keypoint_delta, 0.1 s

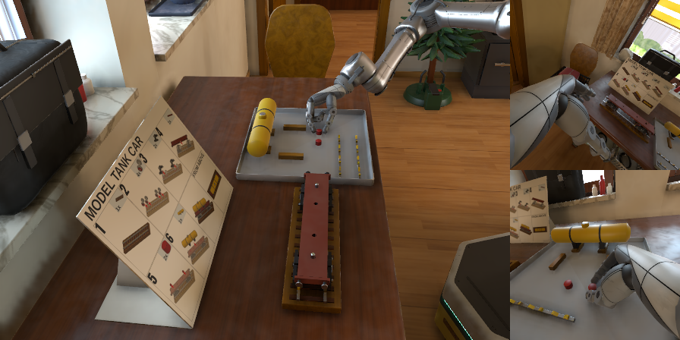R 164 687 1171, -13 73 -67, -99 -2 16, 6, tips 16 35 134, 17 66 136, 7 47 80, -11 43 71. L 436 415 498, -47 57 67, 76 -12 64, 104, tips 9 10 133, 25 -112 135, 6 -113 135, -11 -113 131. Base. Camera 707, -3 58 81, 100 5 0

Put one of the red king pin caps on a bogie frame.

R500501500494500501505500499t500507498i501493498m500500498r500500498 L500500500 B500500500
